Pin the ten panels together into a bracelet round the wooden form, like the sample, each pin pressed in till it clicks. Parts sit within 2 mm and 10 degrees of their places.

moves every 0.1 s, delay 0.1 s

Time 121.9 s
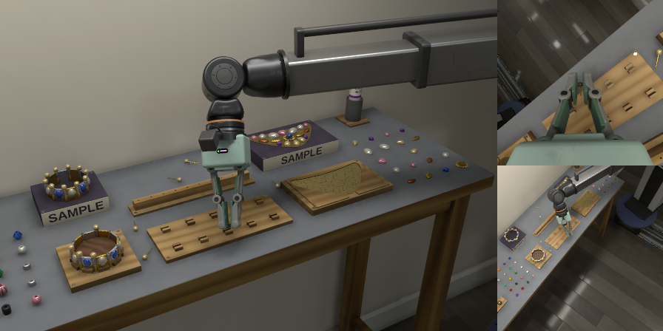C529 R486629437503576435402515513007e507586479

R428490481462505513500
R428490481463509514500
R430492481465511514500
R439494483471512512500
R452498486477511510500
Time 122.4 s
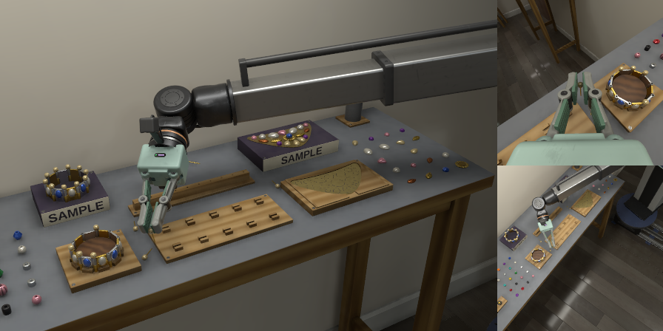C529 R456625429485532406402504517007e488605484

R470499491486508507500
hold
hold
hold
hold
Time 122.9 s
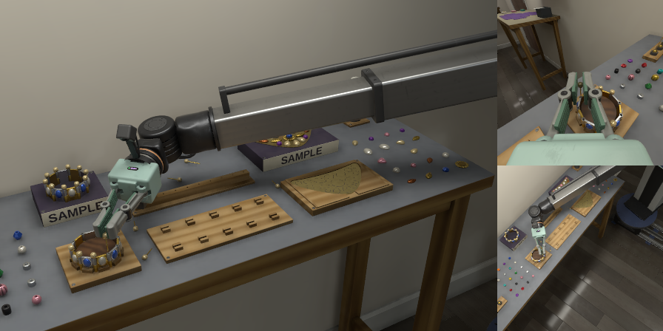C529 R446624426475515404403500525007e485611483

R500501499
R500503499
R500506499
R500509500
R500511500
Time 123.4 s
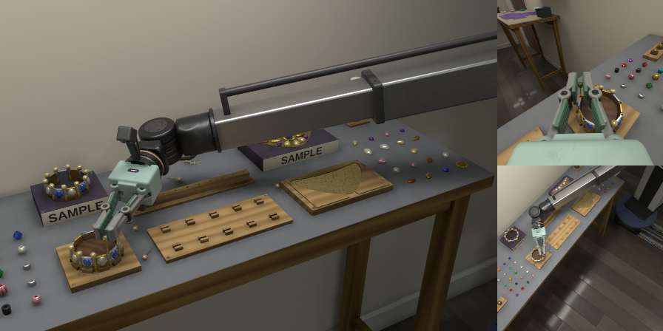C529 R446626426475515404403500525007e484613483

R500512500
R500514500
R500517500
R500518500
R500518500
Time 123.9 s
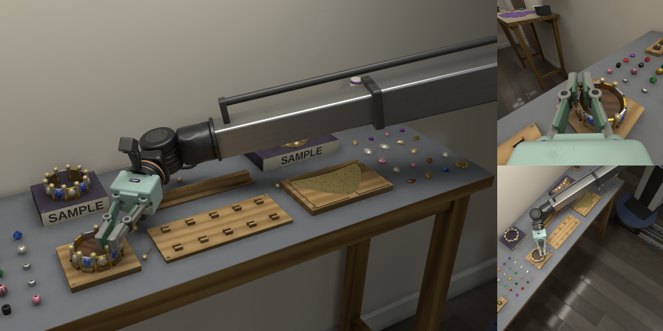C529 R446631426475514404403499525007e484618483

R500514500
R500512500
hold
hold
R500506500
R500502500503500499510
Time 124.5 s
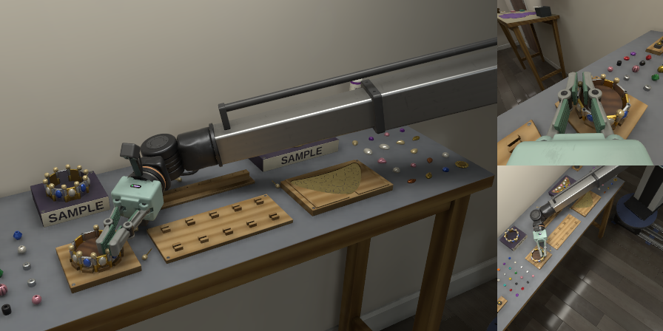C529 R446632426475513404403499525007e484620482

R500501500503500499507
R500501500502500499500
hold
hold
hold
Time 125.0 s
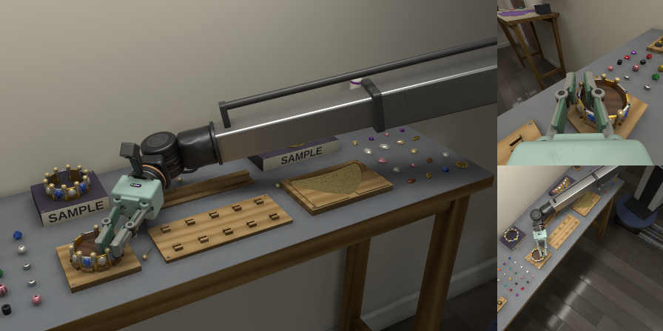C529 R446632426475515404403500525014e485619482

R500493502502499501500
R502487505505497503500
R507485515514493510500
R513489526523488517504
R517495535530484522500
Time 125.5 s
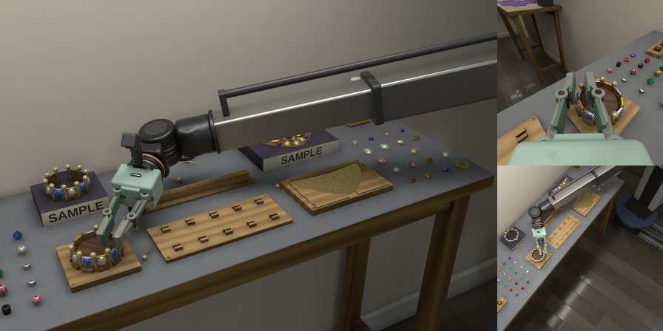C529 R448628430479525405402487518014e484610485

R517499539532482523500
R518501541533480522500
R517503543533479521500
R517504547533478519500
R516504549533477517500
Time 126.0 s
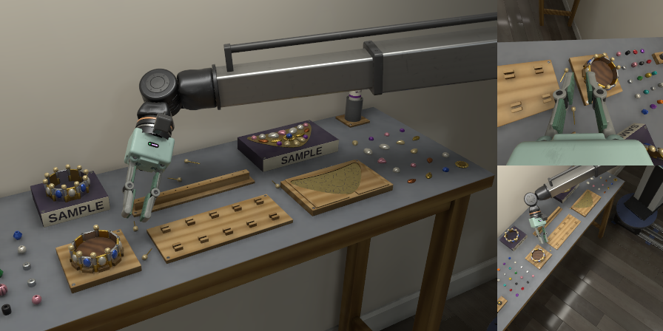C529 R455629447490562422413457477018e486591493

R516505552534475515500
R516506553534474514500
R517508555535474512500
R516509557535474510500
R516510559535474507500
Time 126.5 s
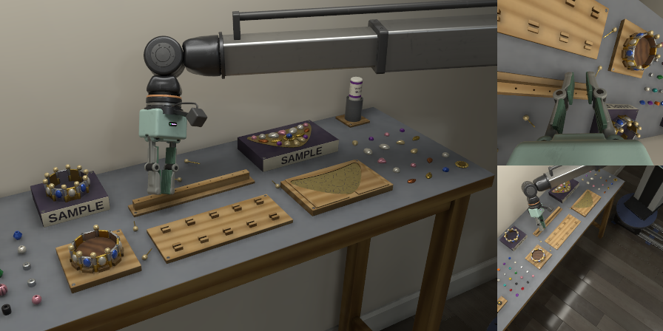C529 R462631470497591459439466429018e489579495

R516512559535474504500
R514514552531478502500
R511514541525482501500
R507510525515489500500
hold
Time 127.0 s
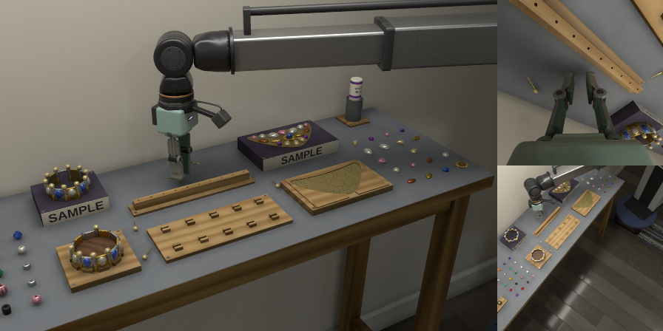C529 R468636490500600497466498406018e493579493

hold
R500501500501500500500
R500501500
hold
R500502500
R500505500501499500500
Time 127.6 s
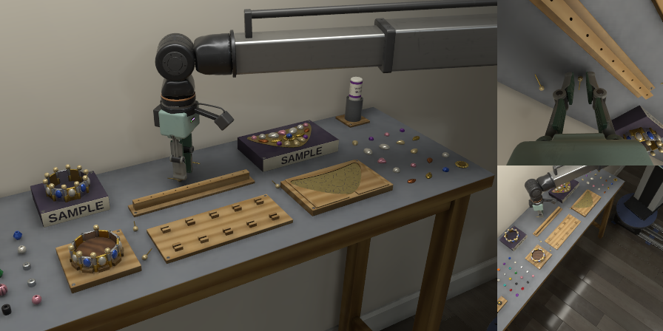C529 R468637491500600500467500406018e493579493

R500509500
R500514499
R500513500
hold
R500503500
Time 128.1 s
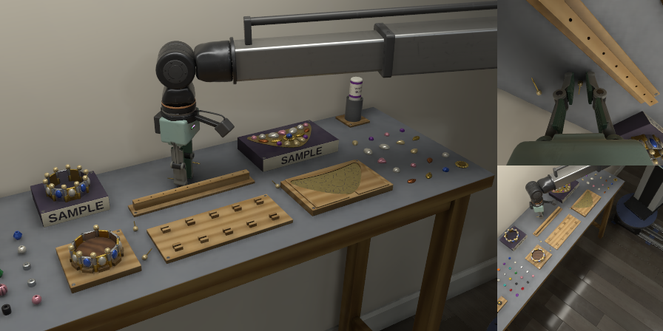C529 R468641491500600501468501405018e493583492

R500502500500500501482
hold
R500502500500500500500
hold
hold
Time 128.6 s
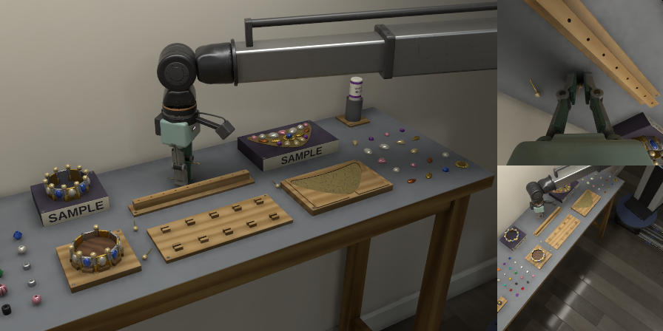C529 R468641491499600500468500405008e493583492

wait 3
R500493499499501500500
R499484495496502501500
R495477477486509501500
R491475459475516502500
R487479446467522501500
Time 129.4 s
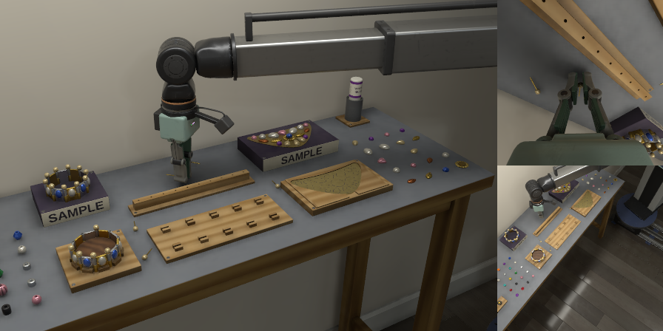C529 R467636487498600492462492408007e493578493

R486482442463525499500
R486484442462526497500
R485485444462526495500
R485487447462526492500
R485488449462526490500
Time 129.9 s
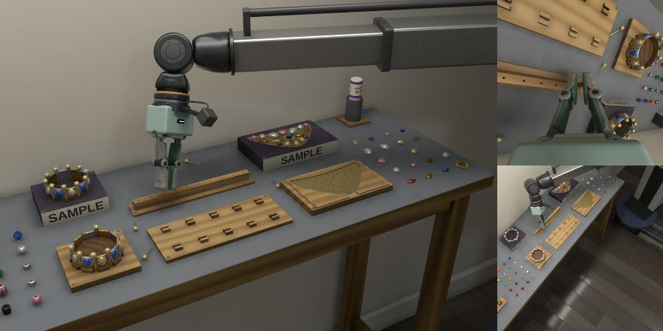C529 R461629463489583446433454442007e492581495

R485490452463525488500
R485491454463524486500
R485492457463524484500
R484493460464523483500
R485494463464522482500
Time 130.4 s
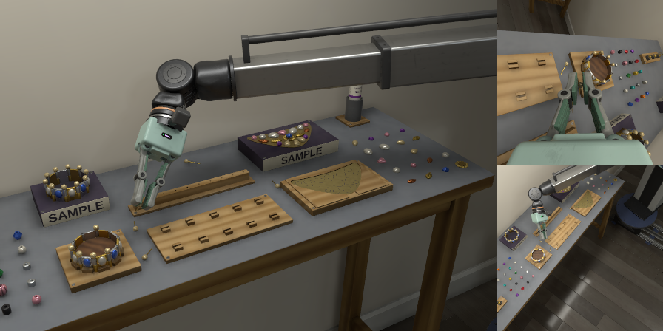C529 R455625444477549416412452497007e493596492

R485496467465520481500
R487500473469517483500
R489502480475513486500
R493503488485508491500
hold
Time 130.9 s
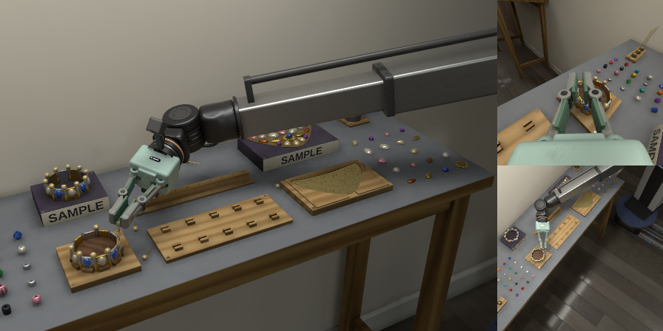C529 R449624431462516409408483535007e496611485

hold
hold
R500501500500500500500
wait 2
R500501500500500499500
R500504500
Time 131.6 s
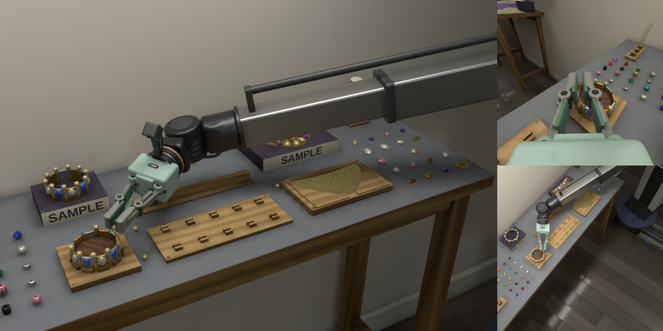C529 R449624431460514409408486538007e496612485

R500507500
R500510500
R500512500
R500513500
R500515500
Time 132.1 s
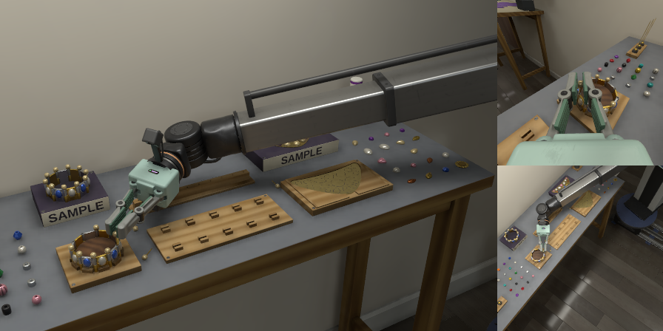C529 R449628431460514409408487538007e496615485

R500517500
R500518500
R500517500501500499500
hold
hold
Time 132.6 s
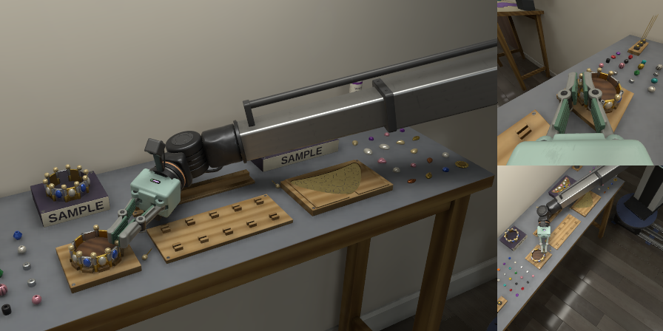C529 R449632431460512409408487538008e496620485

hold
hold
hold
R499505500
R499502500502500499510
R499501500502500499507
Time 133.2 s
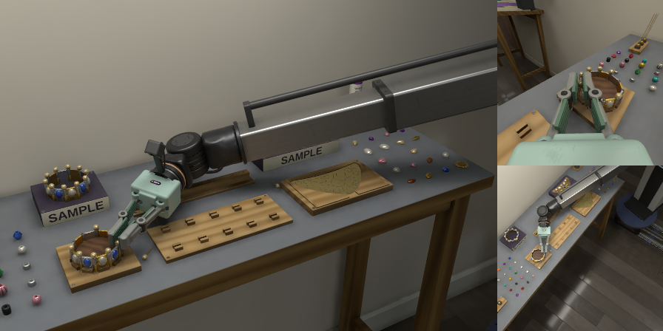C529 R449632431460513409408487538007e496619485

hold
hold
hold
hold
R500492501502499501500
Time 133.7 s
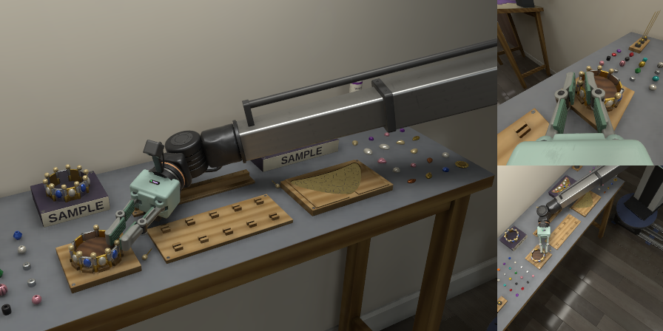C529 R449633431461515409408487538014e496619485

R500485503506496501500
R500484509517489502500
R500489516528482503503
R500497521537479503500
R501501523540478502500
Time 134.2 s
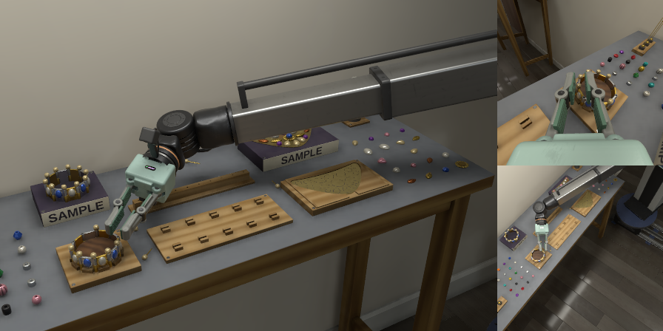C529 R449628434472533410405478521014e488603487

R501504523542479500500
R501506522544481499500
R501508522545483499500
R502509521546486499500
R502511521546488499500
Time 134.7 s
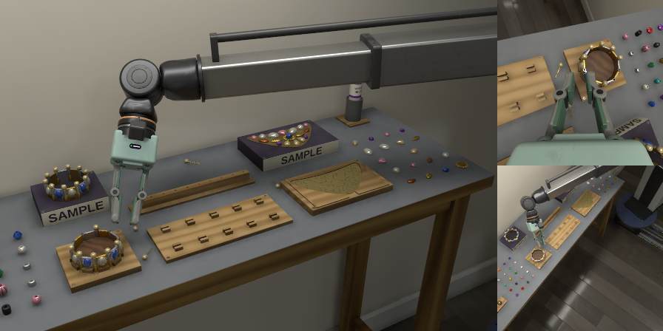C529 R449630443494581441405478479017e477582477

R502512519545491499500
R502515516540494499500
R502515512532496499500
R501511507521498499500
hold
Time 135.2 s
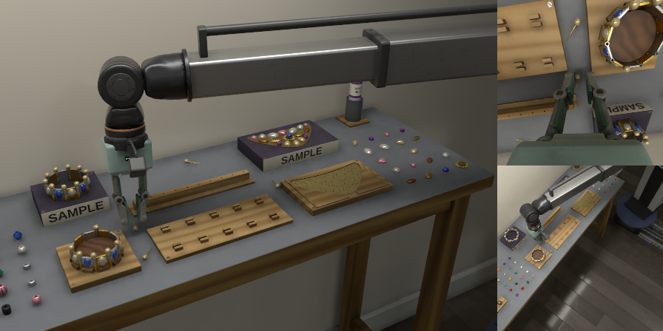C529 R450636450500600494408498461017e475578458

R500503501
hold
hold
hold
hold
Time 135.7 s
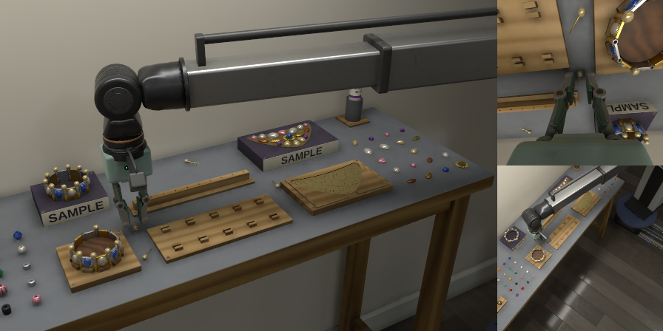C529 R450637451500600500408500461017e475579456

R501504499501499501500
R501507499
R501512499
R500514500501500500500
R500511500
hold
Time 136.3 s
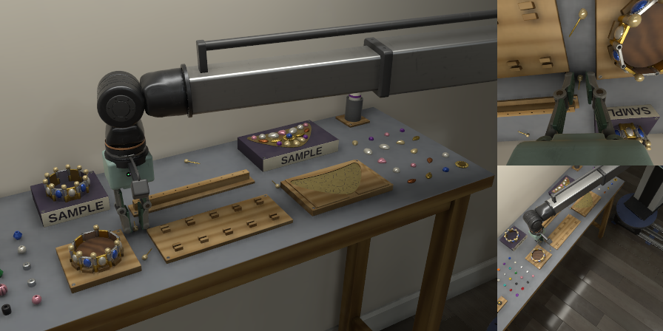C529 R451641451500600501408500460017e475583455

hold
R500501500500500500482
hold
hold
hold
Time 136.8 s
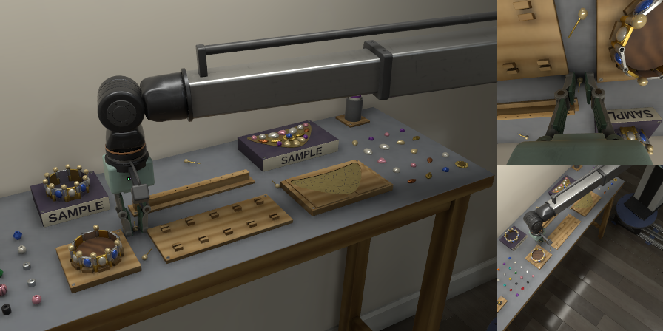C529 R451641451499600502408500460008e475583455

hold
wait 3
R500493500499500500500
R499486499496500501500
R498481496485502502500
R498481493472503503500
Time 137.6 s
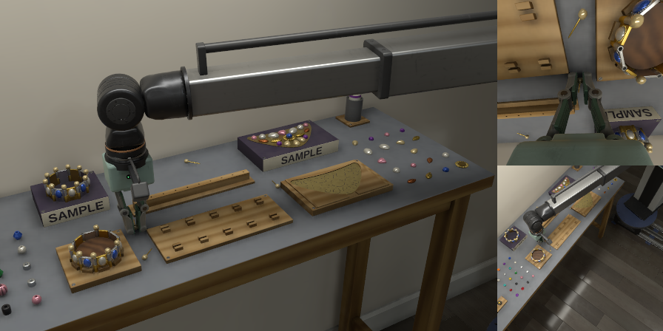C529 R450639450499600499408499460007e476580457

R497484491463506503500
R497485490459508504500
R497487489458511505500
R498488488458513505500
R498489488458515504500
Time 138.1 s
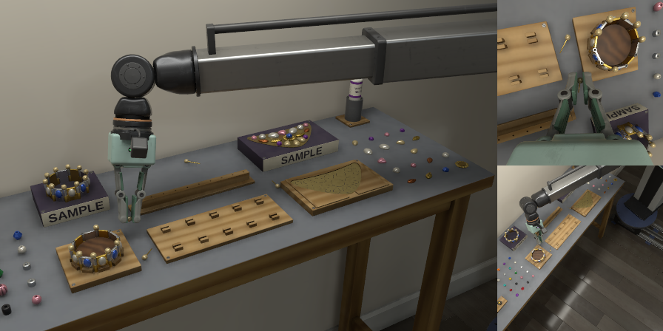C529 R449632446491586450406476477007e480583480

R498489488459517504500
R498491487460520503500
R498492487462521502500
R499492486463523500500
R498493486465523499500
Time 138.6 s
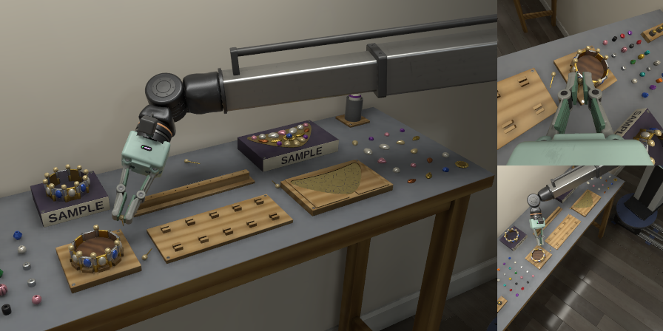C529 R448628441469545416406470519007e492601490

R499495488469522498500
R499498490476518498500
R500499494485511499500
hold
R500500500497502500500
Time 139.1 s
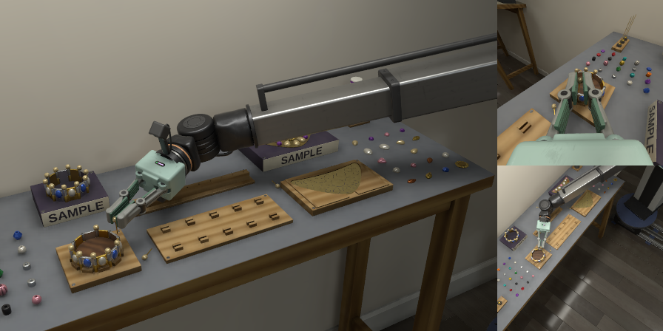C529 R448627436448514416415485551007e503614486

hold
hold
hold
R500501500501500500500
R500502500
R500505499
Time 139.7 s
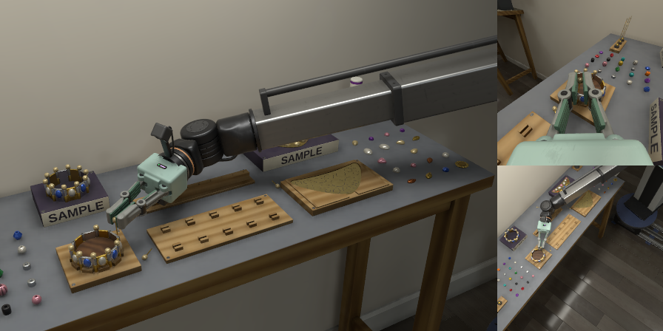C529 R448627436447514416416486552007e503614486

R500508499
R500511500
R500513500
hold
R500507500
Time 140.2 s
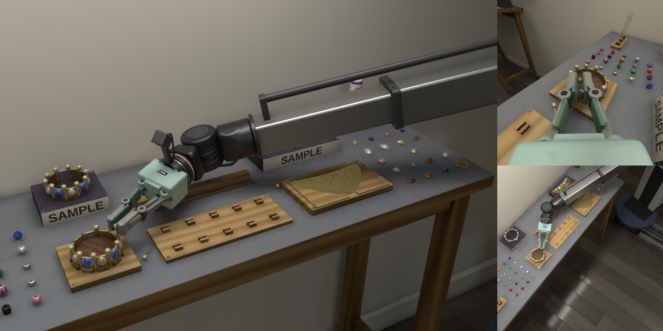C529 R448630436447513416416486552007e503617486

R500504500
hold
hold
R500501500500500500510
R500501500500500500506
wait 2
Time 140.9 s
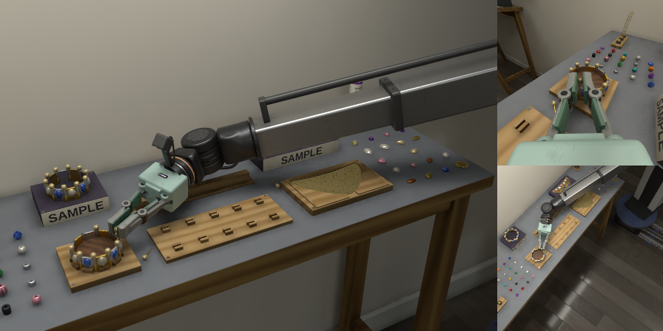C529 R448631436447513417416486552007e503618486

hold
hold
R500494500
R500484500
R500480500499501496500
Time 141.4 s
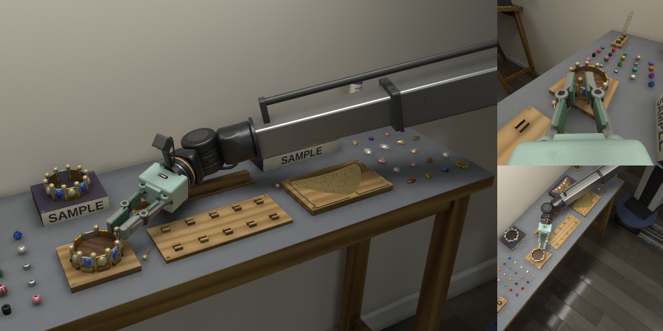C529 R448631436447514417416486552014e503617486

R499485499497502489500
R498494499496503486500
R498499499496502489500
hold
hold
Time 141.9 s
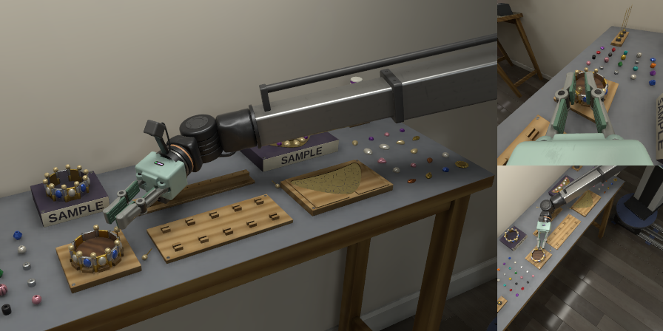C529 R448626436447517417416499554014e503611485

R500500500500500500486
hold
hold
hold
hold
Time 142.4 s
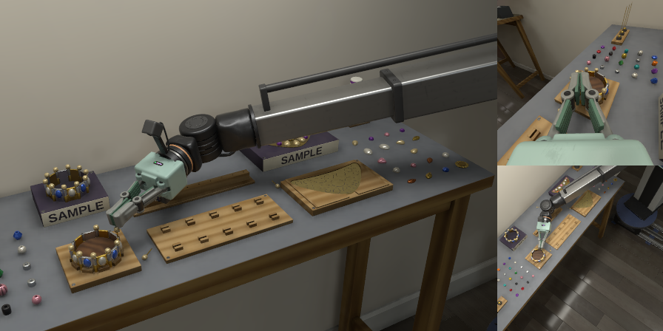C529 R448626436447517417416500554000e503611485

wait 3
R500503500
R500509500
R500515500
R500518500
R500519500
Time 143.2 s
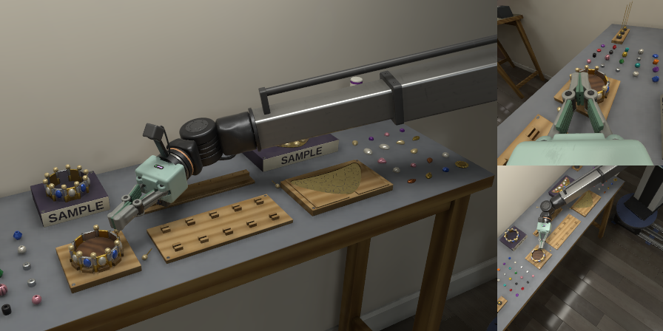C529 R448629436447517417416500554000e503615485

hold
hold
hold
R500499499
R502489499504498498500
